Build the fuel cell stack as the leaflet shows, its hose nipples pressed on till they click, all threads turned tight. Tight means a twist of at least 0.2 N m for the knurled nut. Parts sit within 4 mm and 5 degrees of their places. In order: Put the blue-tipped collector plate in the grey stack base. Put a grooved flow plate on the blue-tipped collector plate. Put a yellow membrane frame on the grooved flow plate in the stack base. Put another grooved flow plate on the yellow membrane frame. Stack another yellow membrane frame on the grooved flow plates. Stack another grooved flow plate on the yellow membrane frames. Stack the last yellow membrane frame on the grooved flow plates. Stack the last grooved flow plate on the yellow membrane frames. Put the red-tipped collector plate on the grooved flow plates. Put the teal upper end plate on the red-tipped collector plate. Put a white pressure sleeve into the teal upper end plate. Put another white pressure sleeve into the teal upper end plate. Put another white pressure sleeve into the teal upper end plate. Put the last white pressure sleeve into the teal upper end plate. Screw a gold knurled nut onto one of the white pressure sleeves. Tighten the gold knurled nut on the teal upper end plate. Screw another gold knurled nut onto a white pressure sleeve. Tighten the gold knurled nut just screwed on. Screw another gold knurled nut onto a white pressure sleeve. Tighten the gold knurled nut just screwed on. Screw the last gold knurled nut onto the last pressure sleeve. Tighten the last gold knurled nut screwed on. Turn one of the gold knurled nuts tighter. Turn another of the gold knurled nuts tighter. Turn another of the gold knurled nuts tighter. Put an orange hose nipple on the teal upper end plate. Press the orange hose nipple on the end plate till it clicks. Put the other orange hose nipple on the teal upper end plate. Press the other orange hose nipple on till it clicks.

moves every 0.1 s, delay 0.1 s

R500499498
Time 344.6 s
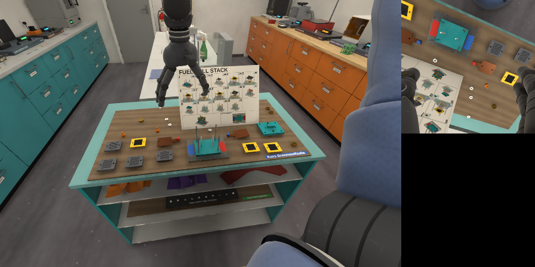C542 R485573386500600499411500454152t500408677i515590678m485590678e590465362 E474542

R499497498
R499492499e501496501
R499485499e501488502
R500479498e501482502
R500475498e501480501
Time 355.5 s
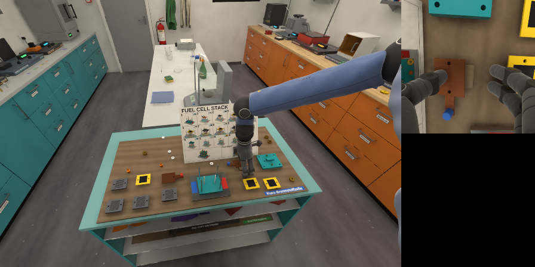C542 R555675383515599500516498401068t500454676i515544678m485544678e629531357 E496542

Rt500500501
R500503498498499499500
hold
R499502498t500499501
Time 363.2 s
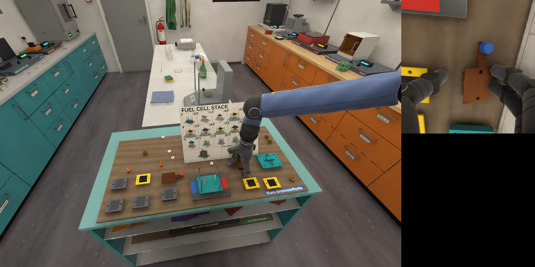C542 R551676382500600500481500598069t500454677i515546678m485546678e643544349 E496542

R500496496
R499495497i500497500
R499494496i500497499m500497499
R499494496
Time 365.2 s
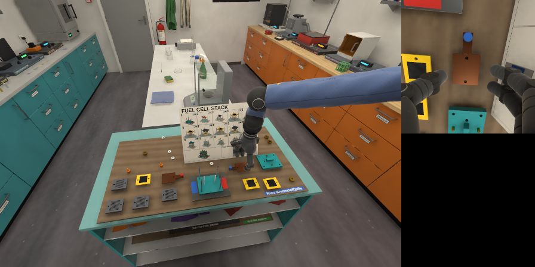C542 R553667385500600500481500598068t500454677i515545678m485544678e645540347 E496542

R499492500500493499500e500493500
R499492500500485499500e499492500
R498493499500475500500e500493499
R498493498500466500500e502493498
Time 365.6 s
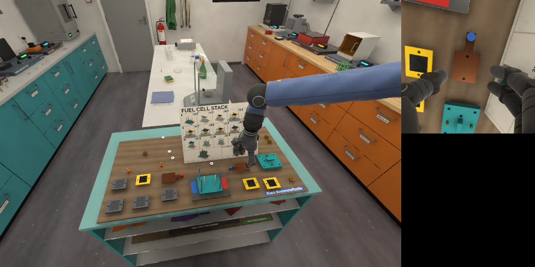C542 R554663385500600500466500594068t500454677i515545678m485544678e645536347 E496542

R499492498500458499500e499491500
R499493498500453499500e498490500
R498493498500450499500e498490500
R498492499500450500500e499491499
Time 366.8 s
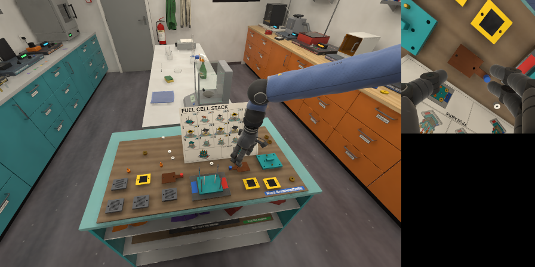C542 R552658384499600500436500423068t500454677i515545678m485544678e642523347 E496542

R498506499500452500500e494496503
R498509499500457500500e500508502
R499514498500465500500e504522502
R500519498500474499500e501523504
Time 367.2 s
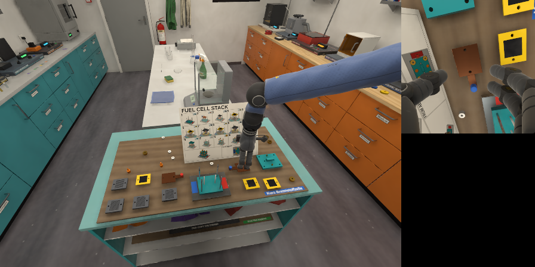C542 R552662384499600499497499400068t500454677i515545678m485544678e640523348 E496542

R499521499500483500500e499516504
R498521498500492500500
R499518498
R499514499e503518501
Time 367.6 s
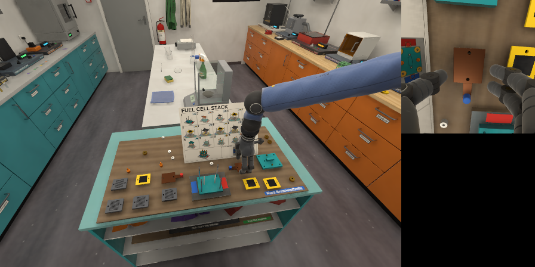C542 R551671384500600499518499402068t500454677i515545678m485544678e639530350 E496542

R499510499e506520499
R500506499e506518498
R500503499e505513498
hold
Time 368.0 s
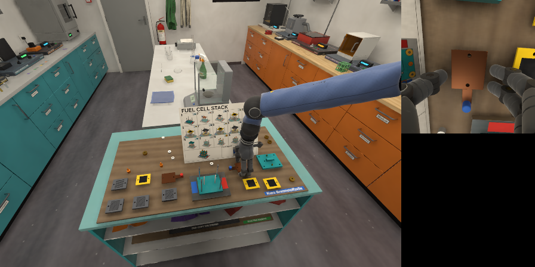C542 R552676384500600499518499402068t500454677i515545678m485544678e640537350 E496542

hold
hold
hold
R499500499
hold
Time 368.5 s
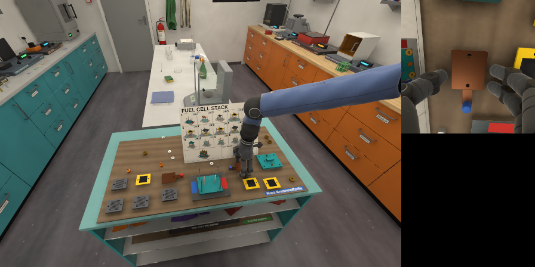C542 R552676384500600499518499402068t500454677i515545678m485544678e640538350 E496542

R499499499
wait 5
Rt500501500i500499500m500499500
R499499498t500505500i500495500m500495500
R500500498
R500500498t500505500i500495500m500495500
Rt500506500i500495500m500495500
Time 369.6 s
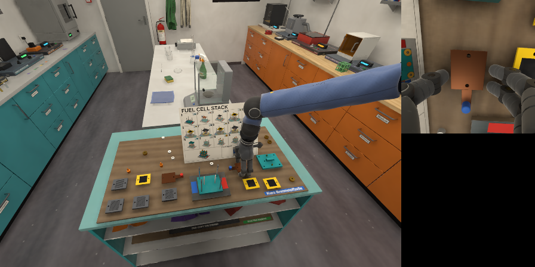C542 R552676384500600499518499402063t500458677i515543678m485543678e640538350 E496542

Ri500495500m500495500
Rt500500499i500495500m500495500
Ri500495500m500495500
R499499499i500495500m500495500
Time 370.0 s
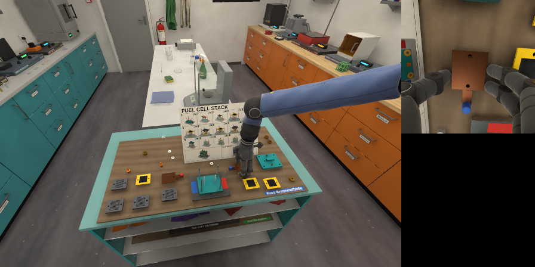C542 R552676384500600499518499402056t500461677i515539678m485539678e640538350 E496542

Ri500495500m500495500
Ri500495500m500495500
Ri500494500m500500499
Rt500505500i500496499m500496499
Rt500516497i500489497m500489497
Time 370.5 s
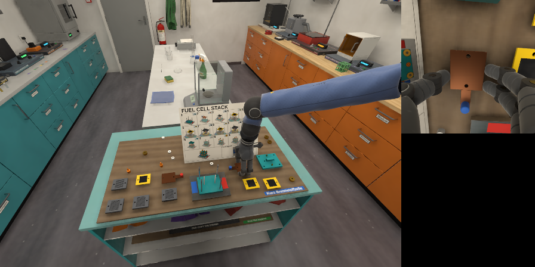C542 R552676383500600499518499402054t500459676i515535679m485536678e640538350 E496542

R499498499t500525493i500481494m500481495
R499494499t500527492i500479494m500479495
R499488499t500528491i500478494m500478494
R499479499t500526492i500478494m500478494
R499470499t500524492i500481495m500481495
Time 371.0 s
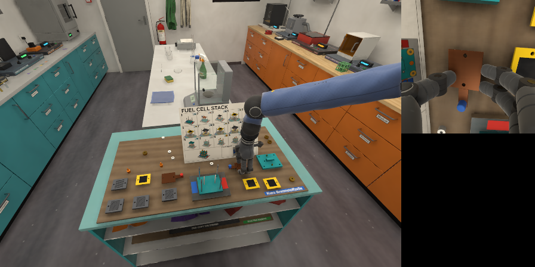C542 R552674383500600499518499402037t500469675i515528676m485528677e641537350 E496542

R498458499
R497450497i500483496e506473491
R490446494t500526491m500484496e502470493
R483446490e497470496
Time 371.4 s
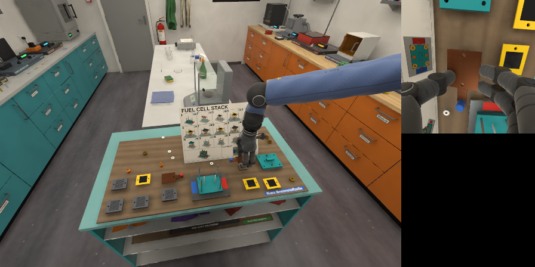C542 R551659383499600500518500402037t500467676i515526676m485526676e643529346 E496542

R473453484e487475503
R464461479e481478508
R457473474e474484514
R452482471500500500500e469490518
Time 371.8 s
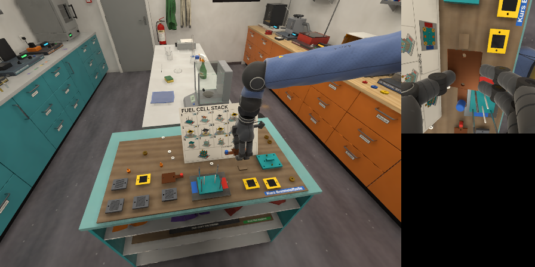C542 R542639377500600500518500402037t500468676i515527677m485527677e638517347 E496542

R450491469e465494521
R450496469e462498522
R453502470e462501521
R457507473e463505520
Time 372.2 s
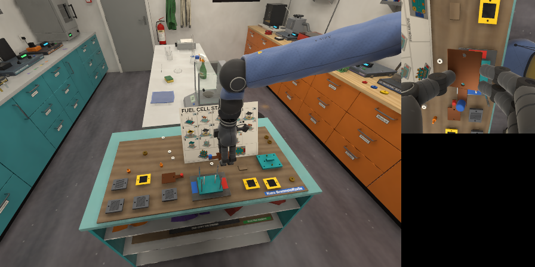C542 R522635364500600500518500402037t500468676i515527677m485527677e622513356 E496542

R468514480e472510516
R480519487e483516512
R492518493e495517507
R498512497e502512503
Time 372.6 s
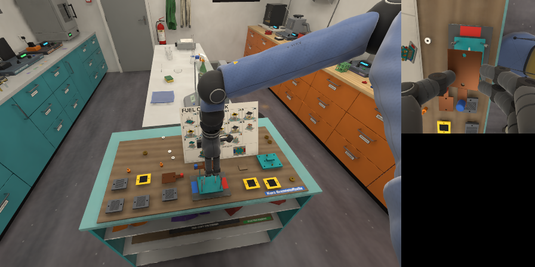C542 R509641356500600500518500402037t500468676i515527677m485527677e609515363 E496542

R500506499e504506500
hold
hold
hold
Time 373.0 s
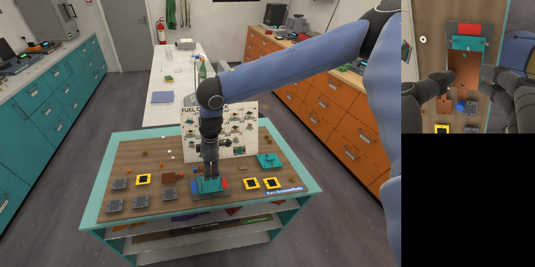C542 R509644355500600500518500402037t500468676i515527677m485527677e607518364 E496542

R499499498502500501500
R499499497504500501500
R500499496506500501500
R500498495508501501500
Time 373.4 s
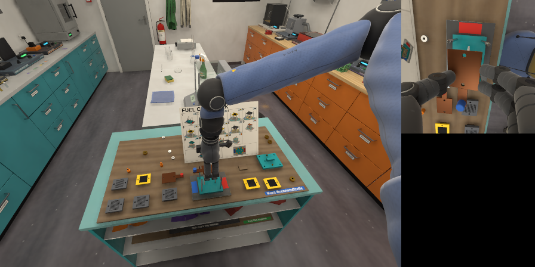C542 R509644355499600502518502402037t500468676i515527677m485527677e608518364 E496542

R500499494509501502500
R499499495508500502500
R500499496507500501500
R499498497505500501500
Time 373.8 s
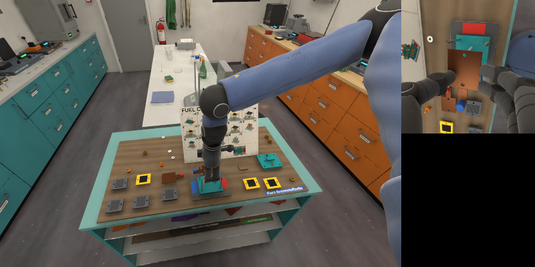C542 R509645354496599514517514402037t500468676i515527677m485527677e608518364 E496542

R499498498
R499498498501500500500
hold
hold
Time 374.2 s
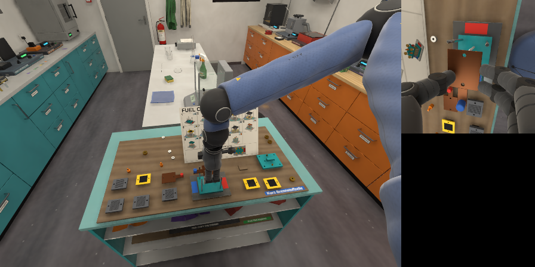C542 R509645353495598518517519403037t500468676i515527677m485527677e607518364 E496542

R499499499
R499501499
R500503499
R500504499
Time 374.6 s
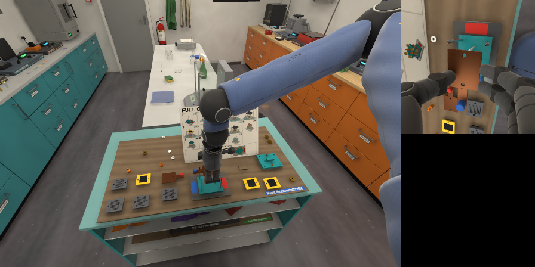C542 R509645353496598518517519403037t500468676i515527677m485527677e607518364 E496542

R500505499
R499505498
R499504498
R499504499
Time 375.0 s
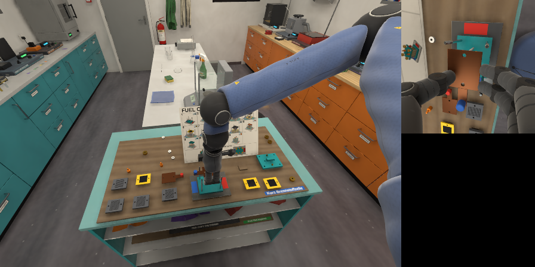C542 R509648353496598518517519403037t500468676i515527677m485527677e607520365 E496542

R499504499
R499504499
R499504499e505503500
R499504499
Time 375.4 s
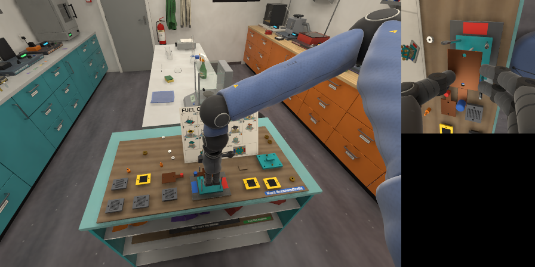C542 R509650353496598518517519403037t500468676i515527677m485527677e606522365 E496542

R499504499500500500500
R499505498
R500504499
R499504499
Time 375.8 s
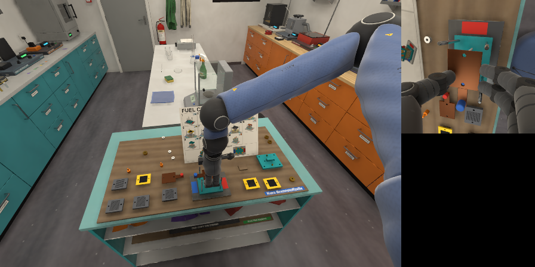C542 R509653353496598518517519403037t500468676i515527677m485527677e606524366 E496542

R499504499
R499504498
R499504498
R499503499
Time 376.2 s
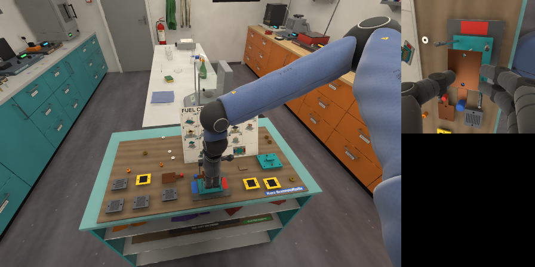C542 R509655353495598518517519403037t500468676i515527677m485527677e606526366 E496542

hold
hold
R499499498
R499505498
